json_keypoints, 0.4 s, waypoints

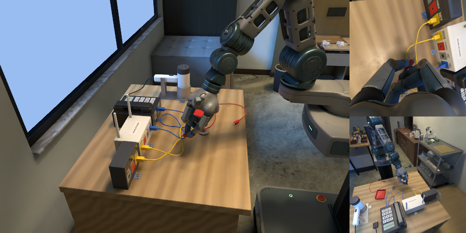R 583 161 92, 37 24 -90, 48 -88 -3, 7, tips 0 -8 160, -16 0 127, 0 18 159, 23 0 96. Camera 493 912 638, 16 -83 -54, -99 -17 -3
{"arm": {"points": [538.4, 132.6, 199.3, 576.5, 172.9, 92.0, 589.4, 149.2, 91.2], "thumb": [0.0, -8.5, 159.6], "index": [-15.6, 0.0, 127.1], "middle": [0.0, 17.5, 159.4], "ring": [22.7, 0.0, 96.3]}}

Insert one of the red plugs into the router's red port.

{"arm": {"points": [593.4, 156.1, 194.6, 640.9, 178.5, 86.2, 645.0, 158.9, 85.8], "thumb": [0.0, 7.4, 150.9], "index": [-19.2, 0.0, 123.2], "middle": [0.0, -3.7, 148.0], "ring": [23.5, 0.0, 98.0]}}
